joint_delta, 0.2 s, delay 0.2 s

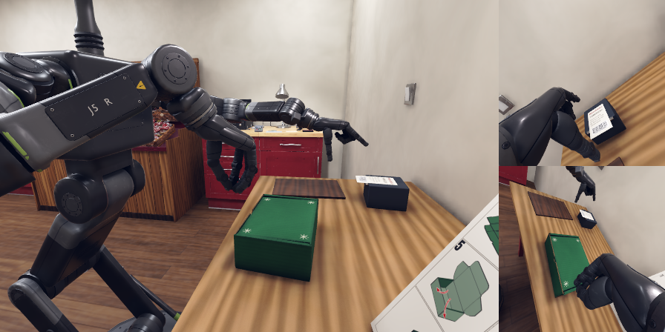R joints 52 55 -41 122 70 -78 15, 421 -184 1031, -1 1 -100, 76 65 0, 0, tips 14 41 121, 23 52 126, 3 52 125, -12 51 121, -28 53 109. L joints 71 42 -72 82 30 -40 52, 691 228 1020, 46 -5 -88, -88 10 -47, 71, tips 15 12 123, 15 -105 124, 6 -43 74, -10 -40 67, -22 -39 60. Torso joints 340. Base. Camera 555 -633 1189, -20 95 -25, 98 21 -2

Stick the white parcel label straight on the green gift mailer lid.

R500500500499500500500501t500494502i499500500m500499500r500500500l500500500 L475499512500454520527483t501488501i500513501m500500500r500500501l500500500 B500500500
